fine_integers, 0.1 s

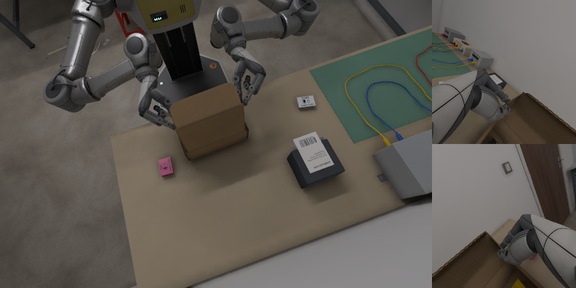R 687 -103 174, 73 52 -44, 58 -82 0, 0, tips 17 43 134, 17 62 137, 7 48 68, -11 46 60. L 690 107 173, 71 -55 -44, -61 -79 0, 0, tips 17 -43 133, 25 -59 137, 7 -48 68, -11 -45 61. Base. Camera 1022 -35 765, -36 4 -93, 32 94 -9
68661,-10282,17357,-23152,-7417,-14372,0,1726,4274,13403,1714,6200,13719,697,4834,6807,-1101,4595,6043,68968,10716,17285,22837,-7775,14179,0,1733,-4281,13348,2467,-5920,13714,660,-4824,6831,-1061,-4534,6093,0,0,0

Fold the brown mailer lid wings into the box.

68763,-8531,17179,-23734,-6365,-14857,0,1855,5921,12758,2114,3700,12819,697,4838,6794,-1098,4552,6045,69039,9042,17185,23558,-6660,14614,0,1802,-5741,12830,2087,-3773,12848,661,-4845,6749,-1160,-4714,6013,9,9,1
